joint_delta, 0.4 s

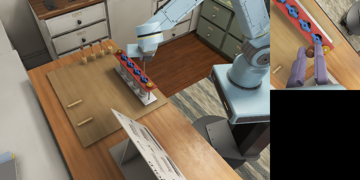R joints -1 28 17 96 -59 83 -79, 555 29 1117, -2 -44 -90, -100 4 0, 14. Torso joints 581. Camera 640 693 1703, -4 -64 -76, -100 7 -2

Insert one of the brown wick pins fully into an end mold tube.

R500502499516498474527495
